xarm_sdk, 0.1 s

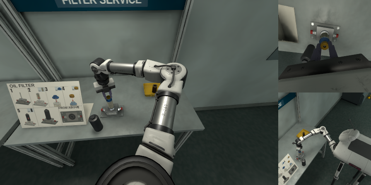R 732 153 167, 0 0 -100, 37 -93 0, 24. Base. Head -5 44. Camera 251 -7 659, 71 -6 -70, -9 -100 0
arm.set_servo_cartesian([731.7, 152.7, 166.6, 180.0, 0.1, 21.4])
arm.set_gripper_position(186)
base.move(0.0, 0.0, 0.0)
head.move(-5.1, 44.4)

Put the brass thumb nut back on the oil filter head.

arm.set_servo_cartesian([731.6, 153.0, 165.7, 179.5, 0.2, -8.6])
arm.set_gripper_position(0)
base.move(0.1, 0.0, 0.0)
head.move(-4.9, 44.4)
